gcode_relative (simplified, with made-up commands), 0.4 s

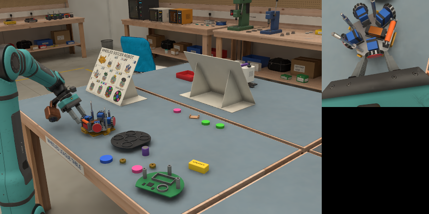R 459 345 47, 34 -50 -80, -83 -56 0, 49. Base. Camera -99 -1189 670, 52 78 -34, 82 -56 -4

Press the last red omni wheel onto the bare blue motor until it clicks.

G91 G1 X0.1 Y0.1 Z-0.7 A-0.2 B0.0 C0.0 S60.0
M100 (base) -0.1 0.0 0.0
